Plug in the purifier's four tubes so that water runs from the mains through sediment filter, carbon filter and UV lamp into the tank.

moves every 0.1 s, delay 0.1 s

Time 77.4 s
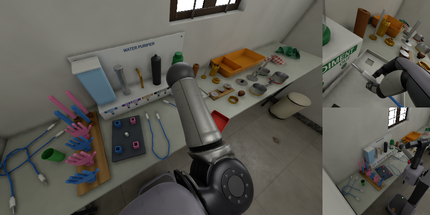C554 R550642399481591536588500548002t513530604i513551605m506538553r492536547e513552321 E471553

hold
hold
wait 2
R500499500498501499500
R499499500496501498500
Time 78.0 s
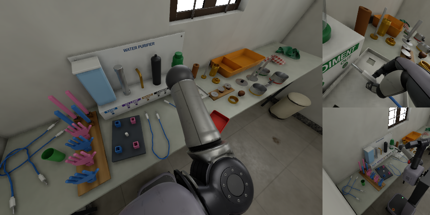C554 R550644400481591536588499548002t513530604i513551605m506538553r492536547e513555321 E471553

R497500501492501496500
R495501502490501494500
R495501502490501494500
R495500501492501495500
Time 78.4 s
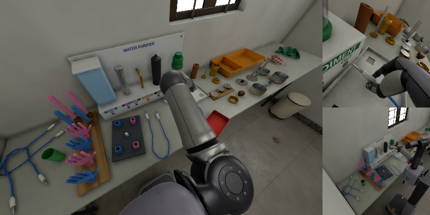C554 R549644400485594529588500547002t513530604i513551605m506538553r492536547e507561321 E471553

R497499500495501497500
R499499499
hold
hold
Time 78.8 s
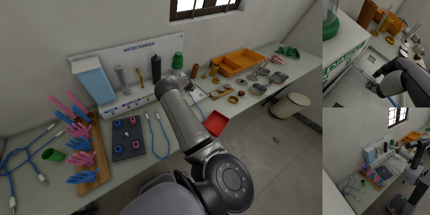C554 R548644400489597522589499546002t513530604i513551605m506538553r492536547e503566320 E471553

hold
R499499499498499499500
R499500500497499498500
R498500502497499498500
R497500503498499499500
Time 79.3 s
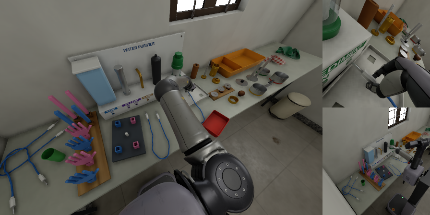C554 R548645401490598520588499547002t513530604i513551605m506538553r492536547e503567320 E471553

R497499503
R497498504
R497498504
R497498504
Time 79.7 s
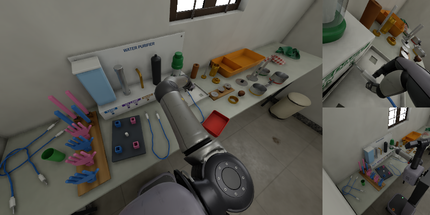C554 R548645402491598518588499548002t514530604i513551605m506538553r492536547e503569320 E471553

hold
hold
hold
hold
R498499502t504517494i503483493
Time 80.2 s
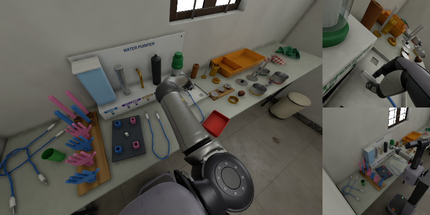C554 R547645403491598518588499548002t514530604i513551605m506538553r492536547e504570320 E471553

R497499504501500500500t503515495i502484494
R497501504504500502500t503514495i502485494
R498504502509500505500i502486495
R499506502513500508500t503514495i502487495
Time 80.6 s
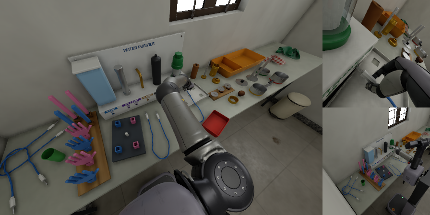C553 R546645404490597520588499548003t513529604i513550605m506538553r492536547e504571321 E471553

R499508502515500509500
R499509503515500508500
R498509503514500507500i502490496
R498504501510500505500t499502500i500498500
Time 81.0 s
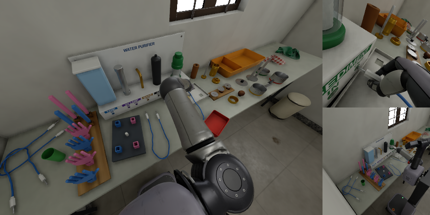C554 R546648406481591536588500548000t514535602i514544603m506538553r492536547e508567322 E471553

hold
R499496498t499503499
R500495497t500504499i501496499
Rt500502499i500497499
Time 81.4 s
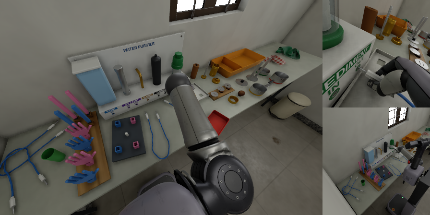C554 R546648406478588542588500548000t513535603i514545604m506538553r492536547e513563323 E471553

Rt500504499i500496499
Ri501495498
Rt501506498
Ri501494498
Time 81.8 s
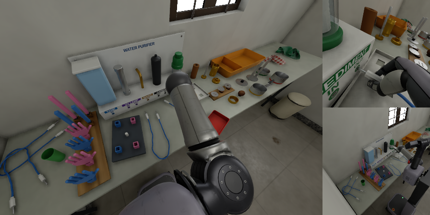C554 R546648406477588542588500548000t513535603i514545604m506538553r492536547e513562323 E471553

R499498499
Rt502515493i503486493m500499501r500500501
Rt504527485i506475484
R498498500t505532479i507470478
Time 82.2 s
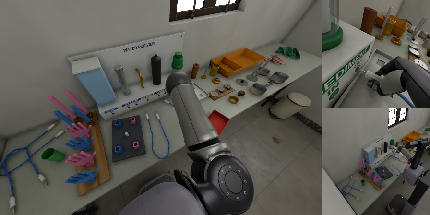C554 R546648406477588541588500548000t513536603i514543603m506538553r492536547e513562323 E471553

R497498503i507471479
R496497505t507535474i508469475r500500499
R494497507t509537470i509466470m499500500
R493497509t510538467i509465467
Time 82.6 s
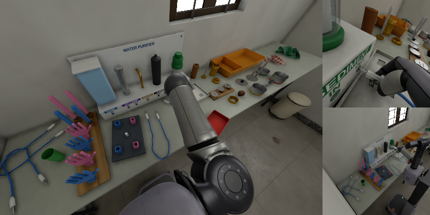C554 R545648407478588541588500548000t510538602i514542603m506538553r492536547e512563323 E471553

R492497510t511538468
R490496511501499500500t512537469m500500501
R489496512i509466469
R488496514
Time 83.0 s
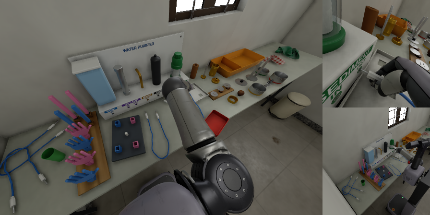C553 R544648409478589541588500547000t508539601i515541601m505539551r492536547e509567324 E471553

R487496516
R486496517
R485496518
R485496520
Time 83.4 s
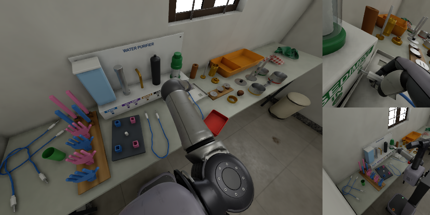C553 R544648410478589541589501546000t507539601i515541601m505539551r492536547e508570325 E471553

R484496521
R483496522
R497504505499500500500 B500500500
hold
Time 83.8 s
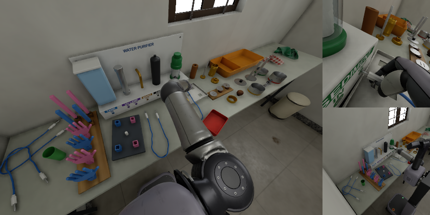C553 R542648413478588541589501546000t507538601i515540601m505539551r492536547e507572325 E471553

R502504498
hold
hold
R501502500501498500500
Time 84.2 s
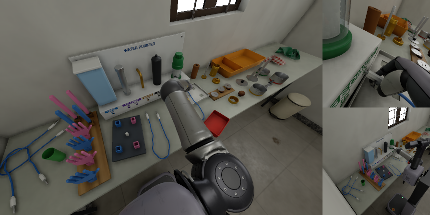C553 R544648410479589540589501546000t508539601i515539601m505539550r492536547e509570323 E471553

R501501501502497500500
R500500501i509468471
R500499501
R500498502
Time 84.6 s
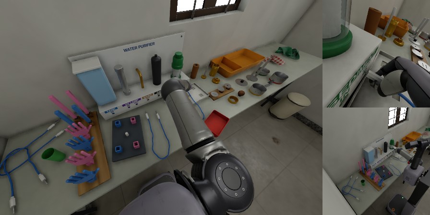C553 R544648410478589541588500547000t508539601i515539601m505539550r492536547e509569323 E471553

R500498504
R500499506
R500500508
R498501509
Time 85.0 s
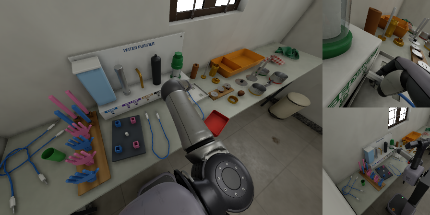C553 R544648411478589540588500547000t508539601i515539601m505539550r492536547e509570323 E471553

R496501510
R495501510
R494500511
R494499512
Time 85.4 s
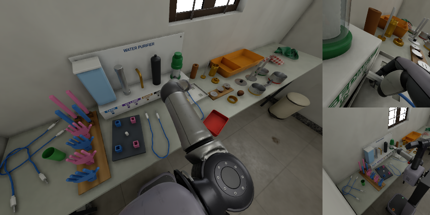C553 R543648412479589541588500547000t508538601i515539601m505539550r492536547e508572324 E471553

R495498514
R495499516
R494500518
R492501518
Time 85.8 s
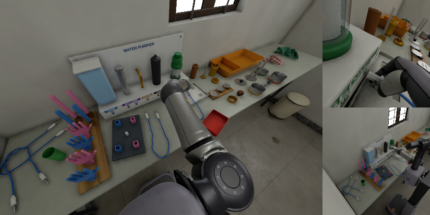C553 R543648413479589541588500547000t507538601i515539601m505539550r492536547e508573325 E471553

R490502519
R489501519
R488500520
R499505506499500500500
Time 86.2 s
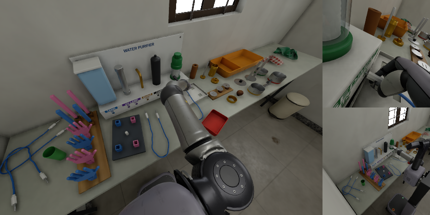C553 R543648414479589541589500546000t507538601i515538601m505538550r492536547e508576326 E471553

hold
R498504505500500500500
hold
hold
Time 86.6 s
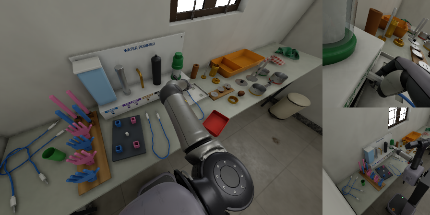C553 R544648413480589541589499545000t507538600i515538600m505539550r492536547e508574323 E471553

R497503506
R497503505
R498502504
R498502503
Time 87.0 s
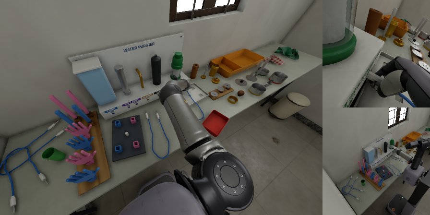C553 R543648413480589541589499545000t507538600i515538601m505539550r492536547e507575323 E471553

R498501502
R498501501
hold
R499500499
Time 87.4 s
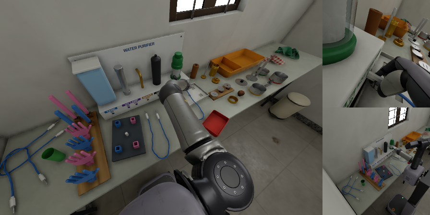C553 R543648412480589541589499545000t507538600i515538601m505539550r492536547e507574322 E471553

R500499498
R501499497501499501500
R502498496502499502500
hold
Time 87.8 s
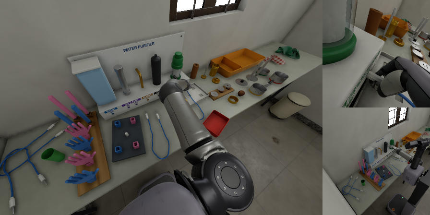C554 R543648411479589541589500546000t508538600i515538601m505539550r492536547e507572321 E471553

hold
hold
hold
R500499497t512536472i508469472
R499500499t510526484i505479485r500499502
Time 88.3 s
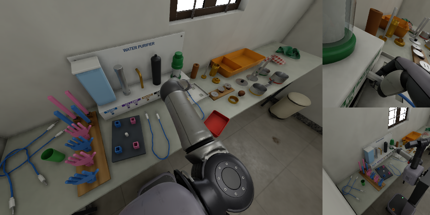C554 R543648411478588541589500546000t508538600i515539601m505539550r492536547e508570321 E471553

Rt506501499i500501500m500499505r500498505
R499500500t505484504i498518504m500497509r500499506
R500495498t505482504i497520504m500498512r500500507
R502489495501500500500t505481503i497519503m500499511r500500507
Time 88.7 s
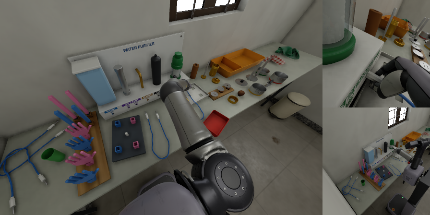C553 R543648412478588542589500546000t511531603i514548603m505536554r492534551e508571322 E471553

R504480489t502491501i499508501m500501508r500499504
R504472481500498500500t500498500i500501500m500501505r500499501
R495470467500494500500t499502500i500497500m500500501
R483476455499489500500m500500499
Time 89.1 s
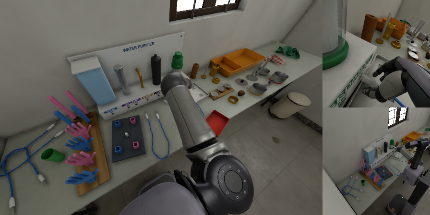C554 R544641407478588542588500547017t513519604i513560605m505537565r492534556e509562321 E471553

R470484447499484500500
R461489444499481500500
R457491443499480500500m500500499
R456494444499481500500
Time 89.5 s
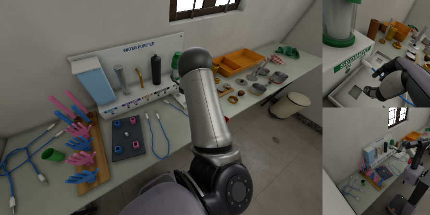C554 R535636391471588537579500561014t513520604i512558605m506536563r492534556e520540317 E471553

R458504451498484500500
R461514461499488500500
R469518476499493500500
R478517487
